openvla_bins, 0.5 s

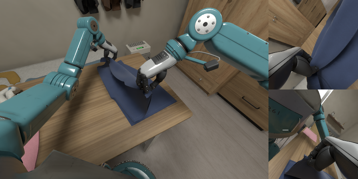R 39 1 348, -17 66 73, -94 12 -33, 0, tips 14 31 123, 21 43 123, 4 43 124. L -154 -178 628, -26 56 78, -86 23 -45, 0, tips 19 -42 124, 19 -58 125, 6 -54 126. Base. Head 15 52. Camera 722, 0 -62 -79

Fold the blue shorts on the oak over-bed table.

158 134 163 123 118 136 0 128 128 128 128 128 128 128 128 128 134 129 137 128 112 143 0 128 128 128 128 128 128 128 128 128 128 128 128 128 128
